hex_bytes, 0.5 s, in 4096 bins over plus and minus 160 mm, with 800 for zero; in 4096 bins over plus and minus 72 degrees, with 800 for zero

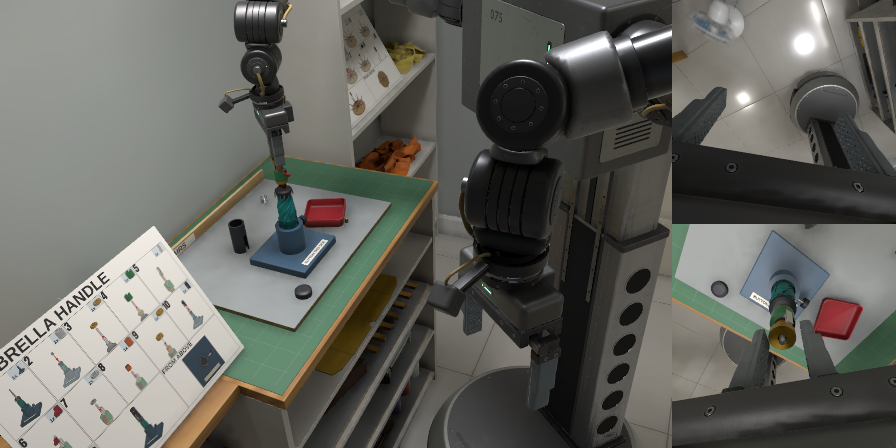R -187 631 1209, 0 100 0, -33 0 94, 33. L 130 520 488, 0 100 0, -38 0 93, 110. Base. Camera 902, -5 56 83, 100 10 0

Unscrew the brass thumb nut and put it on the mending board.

8007FB8027FC7FE819D6C800800800800800800000800800800
